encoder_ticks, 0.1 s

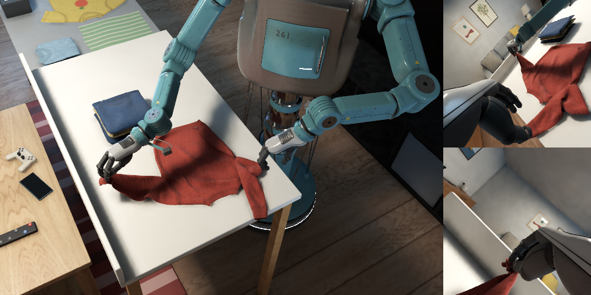R joints 28 28 -22 69 -35 -45 77, 626 -450 98, 48 -34 -81, 66 -47 58, 0, tips 11 48 121, 22 55 124, 4 55 125. L joints 71 27 -78 92 70 -55 1, 495 24 175, 0 0 -100, -49 87 0, 40, tips 15 -19 124, 21 -74 125, 4 -74 125. Torso joints 419. Base. Camera 1308 56 1171, -63 -15 -76, -26 96 3
2370,2363,1802,2837,1645,1538,2920,0,11,48,121,22,55,124,4,55,125,2854,2361,1166,3091,2844,1419,2060,40,15,-19,124,21,-74,125,4,-74,125,419,0,0,2048

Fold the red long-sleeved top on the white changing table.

2359,2400,1801,2893,1697,1512,2891,0,19,75,104,19,32,112,4,44,118,2855,2361,1166,3092,2844,1419,2060,40,15,-19,124,21,-74,125,4,-74,125,419,0,0,2048
